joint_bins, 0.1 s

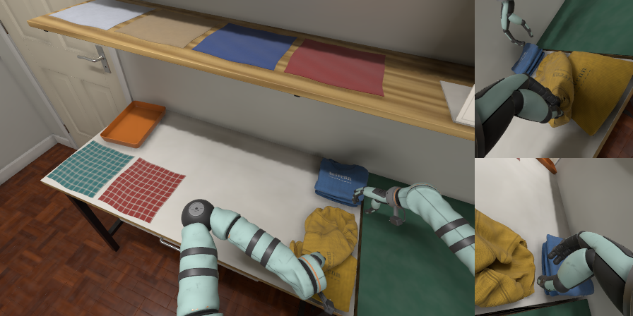R joints 109 43 -83 59 131 -61 -5, 695 -57 944, 3 3 -100, 57 82 4, 32, tips 13 17 104, 18 62 105, 3 61 105. L joints 94 56 -65 139 93 -108 120, 426 60 906, 0 0 -100, -95 31 0, 0, tips 11 -36 104, 18 -43 106, 4 -36 103. Torso joints 145. Base. Camera 117 202 1641, 64 22 -74, 38 -92 5

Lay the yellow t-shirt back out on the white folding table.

128 128 129 127 131 124 126 102 128 128 128 128 128 128 128 128 128 128 128 128 128 128 128 128 0 128 128 128 128 128 128 128 128 128 128 128 128 128
